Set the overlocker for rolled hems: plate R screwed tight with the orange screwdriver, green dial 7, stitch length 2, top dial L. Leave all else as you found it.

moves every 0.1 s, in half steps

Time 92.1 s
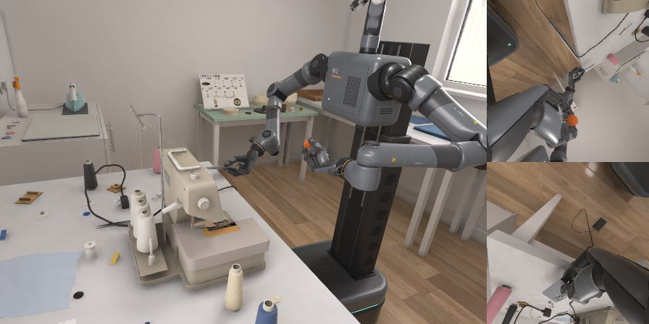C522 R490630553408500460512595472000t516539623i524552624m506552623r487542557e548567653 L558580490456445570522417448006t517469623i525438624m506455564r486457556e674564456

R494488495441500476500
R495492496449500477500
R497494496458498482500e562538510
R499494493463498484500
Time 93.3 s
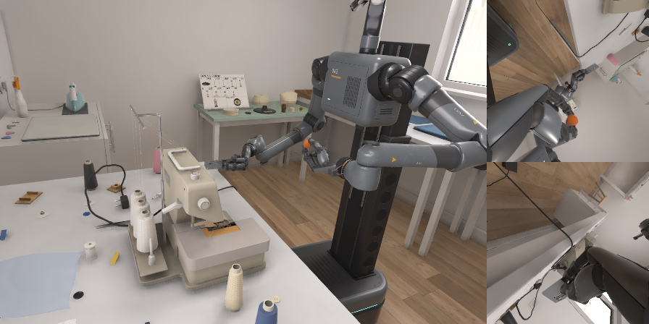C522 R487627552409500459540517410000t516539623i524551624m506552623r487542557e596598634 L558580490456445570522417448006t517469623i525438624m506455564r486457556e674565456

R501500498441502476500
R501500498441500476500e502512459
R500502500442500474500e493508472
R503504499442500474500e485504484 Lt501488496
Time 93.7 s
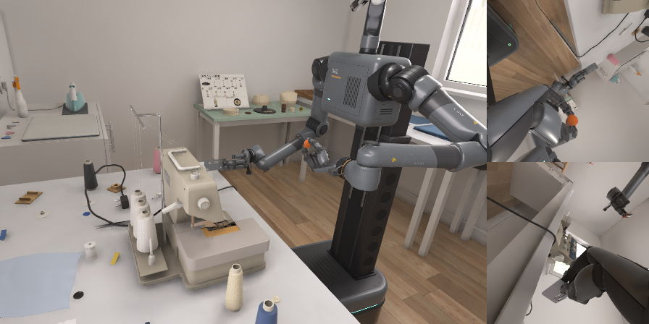C522 R488628552409500459538469413000t516539623i524552625m506553623r486543557e597601625 L558580490456445570522417448006t517469623i525438624m506455564r486457556e674565456

R504506500442502474500e483502489
R504508502442502474500e483502489
R504510502442502474500e478504490
R505512503442500474500e479504488
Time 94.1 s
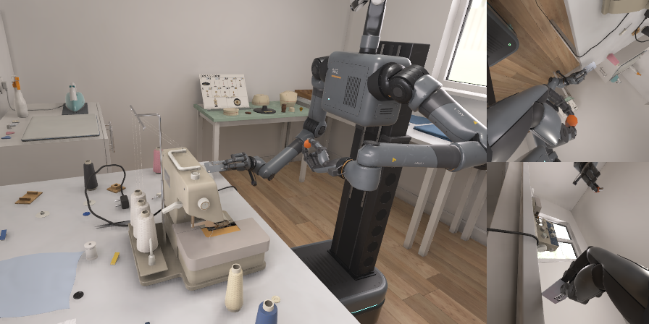C522 R489630552408500460528429436000t516539623i524552625m506553623r486543557e593601623 L558580490456445570522417448006t515469623i525438624m506455564r486457556e674565456

R505512503442500474500e479504483
R507514503440502473500e478504481 Lt504489497
R507516503442502474500e475502483
R507520503443502475500e471502486
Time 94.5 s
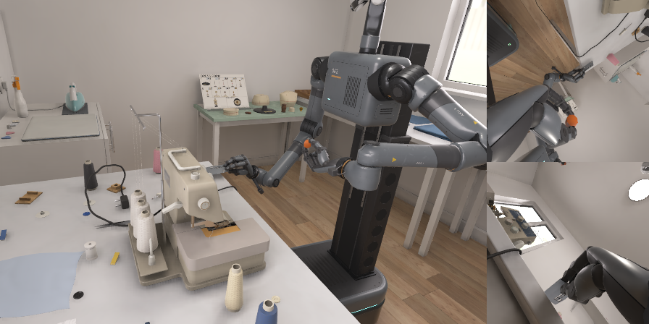C522 R490633553409500459511404474000t516539623i524552625m506553623r486543557e588602619 L558580490456445570522417448006t516469623i525438624m506455564r486457556e674565456

R505520504454500480500e476502486
R503516504467500486500e486502482
R502508501482500491500e495500487
Re502500496
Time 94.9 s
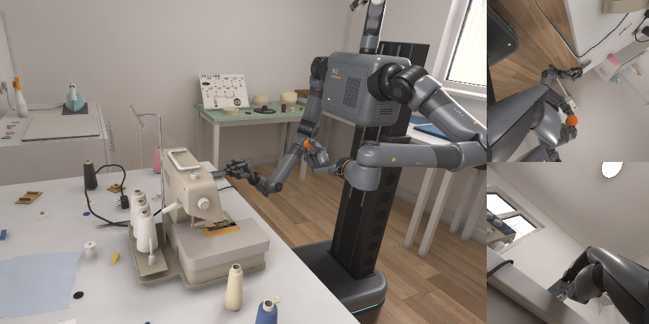C522 R491636553409500459500400500000t516539623i524552625m506553623r486543557e584602616 L558580490456445570522417448006t516469623i525438624m506455564r486457556e674565456

hold
hold
hold
R500504500499500502500
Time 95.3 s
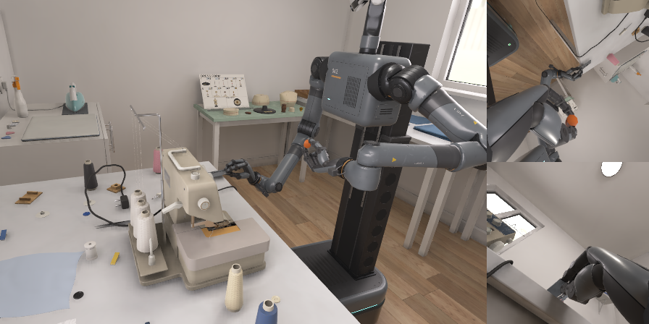C522 R491636553409500459500400500000t516539623i524552625m506553623r486543557e585602616 L558580490456445570522417448006t516469623i525438624m506455564r486457556e674565456

R500510500498500504500
R498512499498500504500
R498514499498500504500
R498514499497500505500
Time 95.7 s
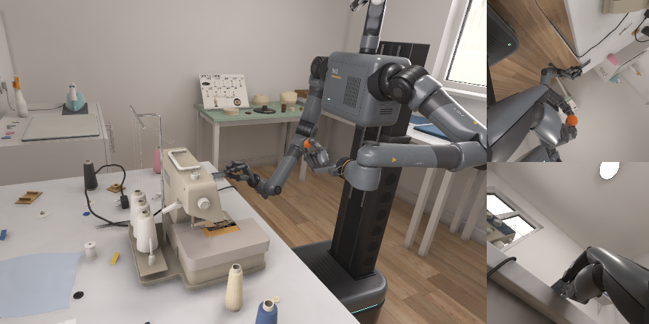C522 R491638553409497459502400501000t516539623i524552625m506553623r486543557e581602613 L558580490456445570522417448006t516469623i525438624m506455564r486457556e674565456

R500512500
R498506499499500502500
hold
hold
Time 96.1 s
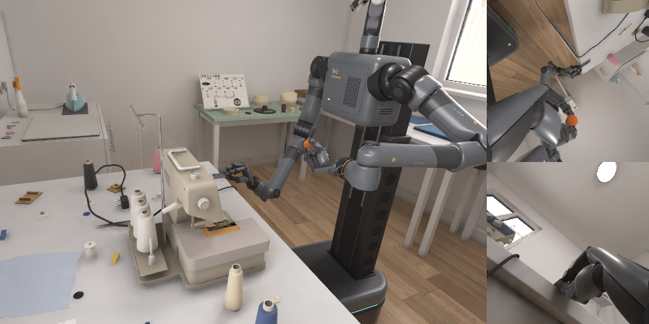C522 R490640553409495459504400502000t516540623i524552625m506553623r486543557e578602609 L558580490456445570522417448006t516469623i525438624m506455564r486457556e674565456

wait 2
Rt503514495i499491496m500496498
Rt499500500i500499500m500499500
Rt500499500i500501500m500501500
Rt500499500i500502500m500502500
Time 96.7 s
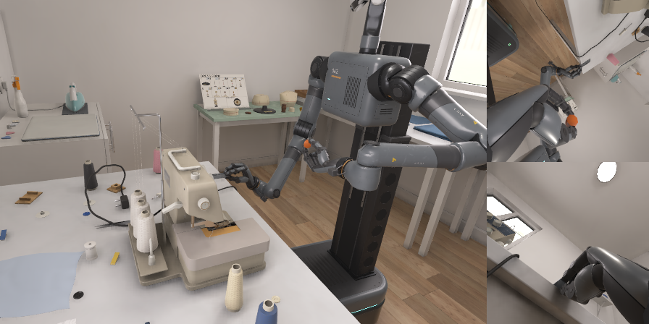C522 R490640553409495459504400502000t516537624i524553625m506553624r486543557e579602609 L558580490456445570522417448006t516469623i525438624m506455564r486457556e674565456

Rt500499499i500502499m500502499
Rt500498500i500503500m500503500
Rt500492500i501510500m500509501r500499504
Rt501489500i501511500m500509501r500499505
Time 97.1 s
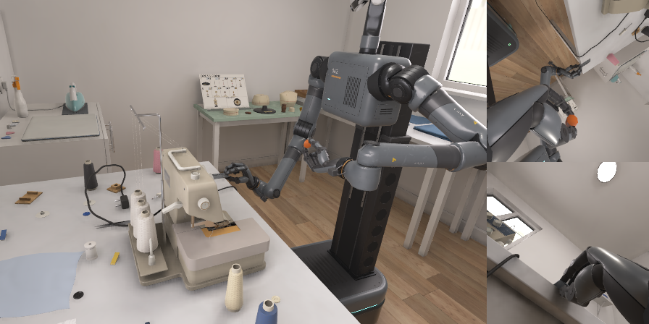C522 R490640553409495459504400502007t516534624i524557625m506558624r486543557e579602609 L558580490456445570522417448006t516469623i525438624m506455564r486457556e674565456

Rt501489500m500507501r500499505
Rt500497500r500499505
Rt500501500m500502500r500499504
Rt500503500r500499504
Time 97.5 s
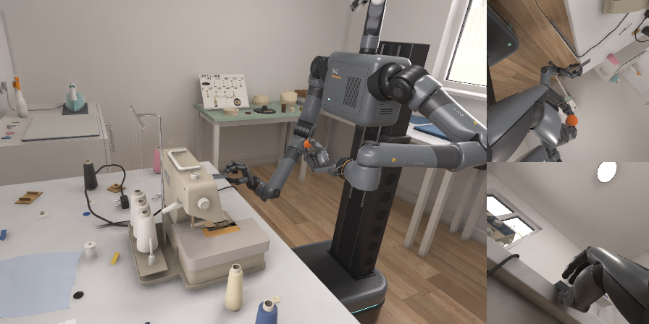C522 R490640553409495459504400502022t517526624i525566624m506565625r487541564e579602609 L558580490456445570522417448006t516469623i525438624m506455564r486457556e674565456

hold
Lt504488497
hold
hold
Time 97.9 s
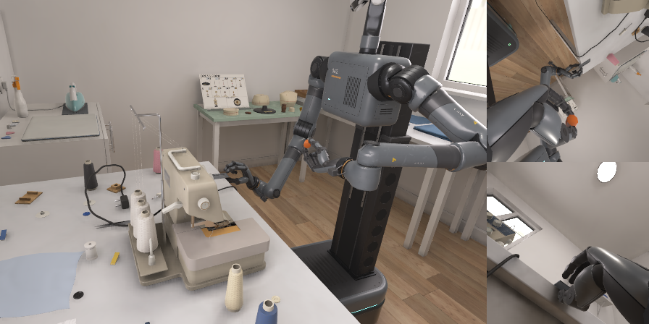C522 R490640553409495459504400502021t517528624i525566624m506566624r487541567e579602609 L558580490456445570522417448006t517469623i525438624m506455564r486457556e674565456

R505500503
R513500506
R518500509
R522498510
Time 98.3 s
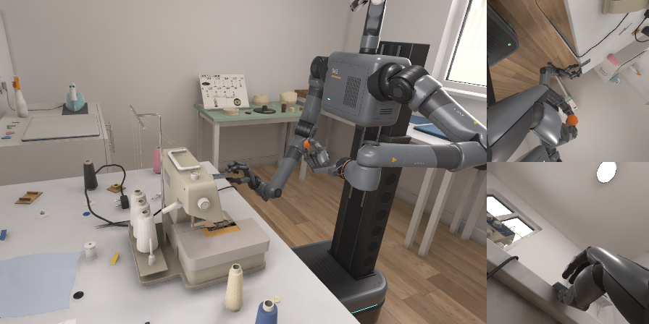C522 R493640554409495459504400502021t517528624i525566624m506566624r487541567e581602611 L558580490456445570522417448006t517469623i525438624m506455564r486457556e674565456

R531500515
R539500516
R542500518
R540498519
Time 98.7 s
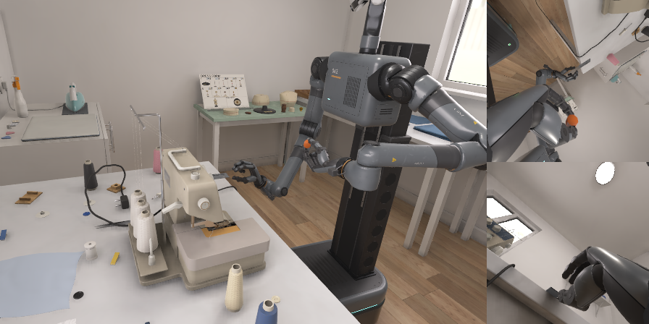C522 R500640558409496459504400502021t517528624i525566624m506566624r487541567e588602616 L558580490456445570522417448006t517469623i525438624m506455564r486457556e674565456

R529498514
R514500507
hold
hold
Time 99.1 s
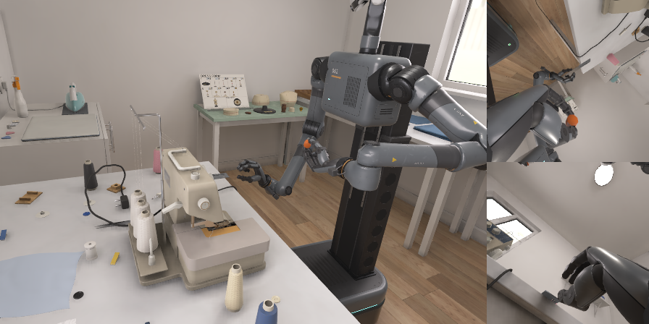C522 R504640560409495459504400502021t517528624i525566624m506566624r487541567e591602618 L558580490456445570522417448006t517469623i525438624m506455564r486457556e674565456

hold
Rt500499500i500502501m500499500
Rt499491502i501512503m500493496
Rt499476502i502525503m500480477
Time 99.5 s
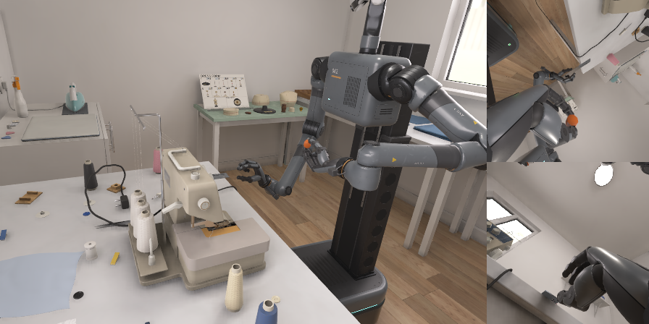C522 R504640560409495459504400502024t517526624i526570626m506564623r487541567e591602618 L558580490456445570522417448006t517469623i525438624m506455564r486457556e674565456

Rt500466499i503533499m500479460
Rt501469496i503526496m500488463
Rm500499476
Rm500500489
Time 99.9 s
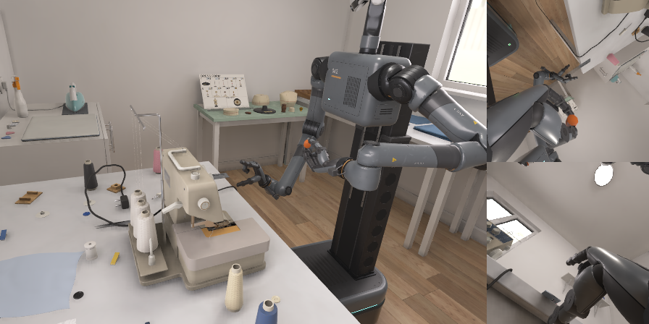C522 R504640560409495459504400502068t517489622i529604624m506544579r487541567e591602618 L558580490456445570522417448006t517469623i525438624m506455564r486457556e674565456

Rm500500495
hold
Rm500500499
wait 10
R515472496504502500500t500505501i500499500
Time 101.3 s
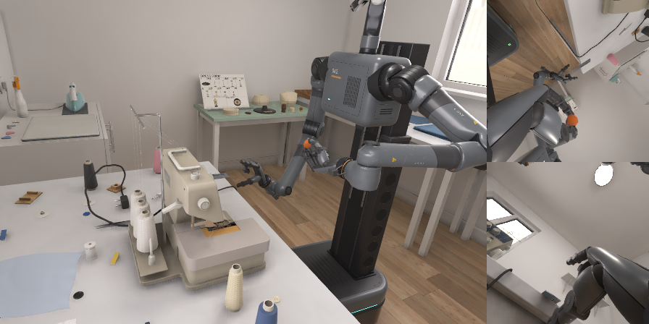C522 R504639560409495460504400502070t517487622i529604624m506544575r487541567e591602618 L558580490456445570522417448006t517469623i525438624m506455564r486457556e674565456

R530448488512504497500t500514502i500493501
R540452468531504486500t500516499i499489501e585478554
R539466448550500475500t500515494i499491500
R520476450557490470500t500513487
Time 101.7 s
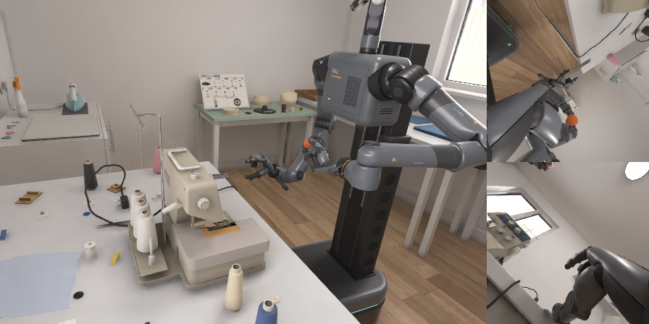C522 R512631552409518462492404475044t517507619i528591626m506544575r487541567e607598628 L558580491456444570522417448006t517469623i525438624m506455564r486457556e674565456

R500478464555480464500t500505493i500494493
R483480476551472463500t500504493i500492489
R472480484550466462500t500501499i500493491
R464480492548462461500t500507497i500496503m500500499r500500499
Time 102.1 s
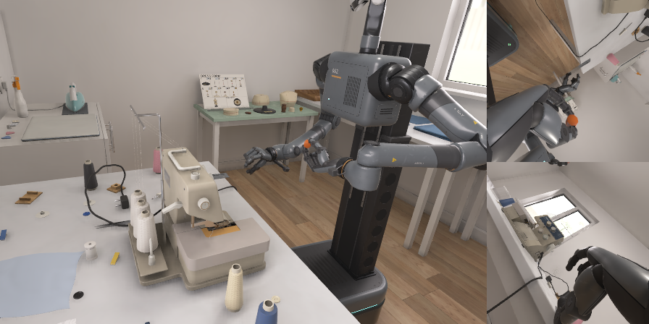C522 R509628547424551459478421442034t517512611i527582616m506544575r487541567e614593636 L558580490456444570522417448006t517469623i525438624m506455564r486457556e674565456

R457480497545462462500t500500499i500501500m500500499r500499500
R451482501543460461500t500503500i500496498
R447482503542458463500t500508500i499488494m500500497r500500498e316460578
R444484506543458465500t501517498i499481494r500500497
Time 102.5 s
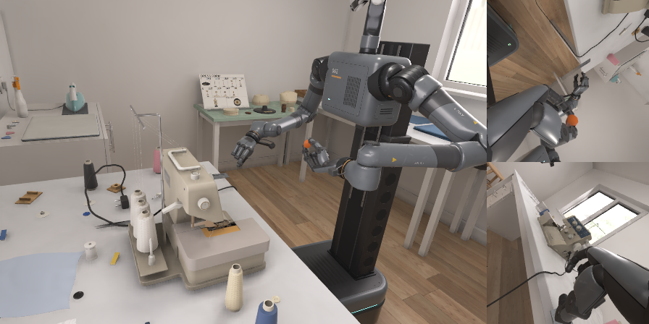C522 R499625547458583465484455412023t517519611i526574615m506544573r487540565e587590649 L558580491456445570522417448006t517469623i525438624m506455564r486457556e674565456

R441484507545456466500t501516497i499484495m500500497r500500497
R437486512545454466500t500490500i501510498m500500503r500500502e308396503
R432486512543454467500t499491500i501505497
R424494505540454468500t499491498i501508497
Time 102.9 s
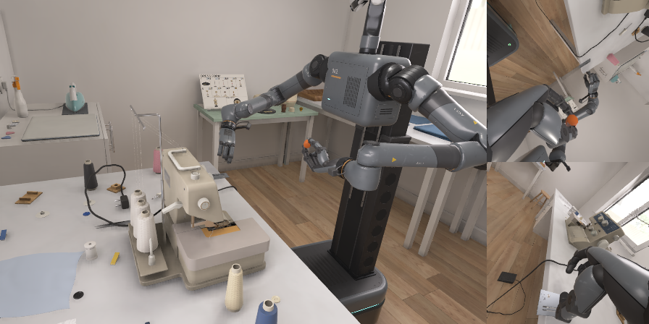C522 R486623550487598486509487401022t518519610i526572610m506544575r487540566e547570651 L558580490455445570522417448006t517469623i525438624m506455564r486457556e674565456

R417506498535456473500t500493500i501507500
R425526486522470482500
R440538478511486492500
R467530486 Lt502488497
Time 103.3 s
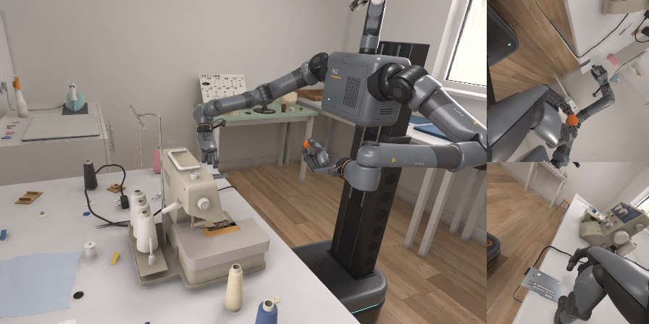C522 R473628548500600499526499403031t518513610i527579611m506544575r487540566e529566628 L558580490455445570522417448006t517469623i525438624m506455564r486457556e674565456

hold
hold
hold
hold
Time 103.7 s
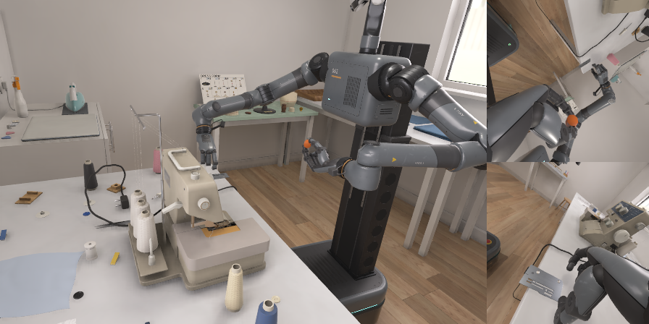C522 R472629547500600499526499403032t518513610i527579611m506544575r487540566e529567627 L558580491456445570522417448006t517469623i525438624m506455564r486457556e674565456

hold
R510508503t500501499i500499499
R522518506
R531528509500498500500i500500499
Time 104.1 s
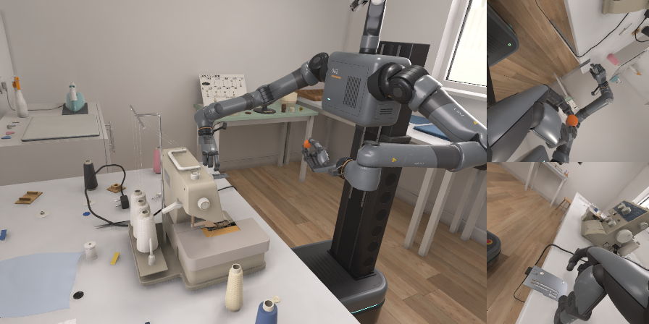C522 R475631548500600499526499403031t518514609i527579610m506544575r487540566e530568628 L558580490456445570522417448006t517469623i525438624m506455564r486457556e674565456

R535532510
R530532508
R520528505
R510526503
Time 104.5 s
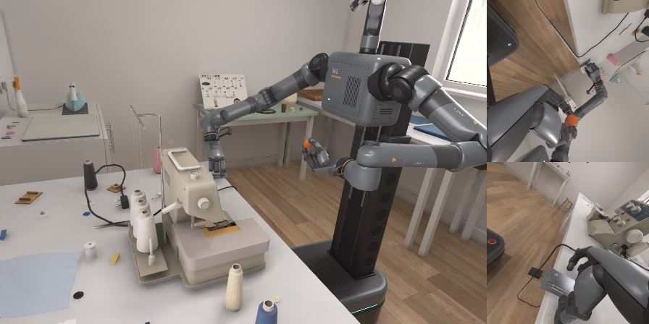C522 R480638550500600499527499404031t518514609i527579610m506544575r487540566e534570631 L558580490456445570522417448006t517469623i525438624m506455564r486457556e674565456

R504522500
R500516500
R500512500
hold
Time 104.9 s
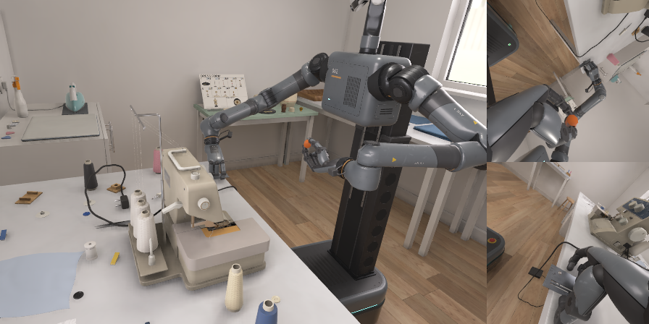C522 R480641549500600499527499404031t518514609i527579610m506544575r487540566e534572630 L558580490456445570522417448006t517469623i525438624m506455564r486457556e674565456

Rt499499500
hold
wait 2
Rt500505499i500495499
R499502502
